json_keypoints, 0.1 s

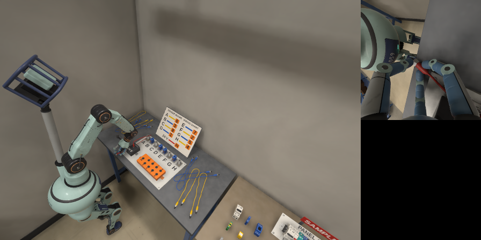R 280 66 9, -56 12 -82, 79 -19 -58, 19, tips 0 -27 147, 13 4 146, -12 4 145. Base. Camera -3 -928 1191, 55 54 -64, 74 -67 7
{"arm": {"points": [347.6, 51.1, 107.2, 264.3, 69.6, 20.6, 295.6, 62.3, -2.1], "thumb": [0.0, -26.7, 146.7], "index": [12.6, 3.9, 145.5], "middle": [-12.5, 4.3, 145.5]}, "base": [0.0, 0.0, 0.000]}

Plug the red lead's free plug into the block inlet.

{"arm": {"points": [347.6, 51.0, 112.2, 270.0, 68.3, 21.4, 289.9, 63.7, 7.1], "thumb": [0.0, -26.8, 146.7], "index": [3.6, 4.5, 142.2], "middle": [-3.6, 6.0, 142.5]}}
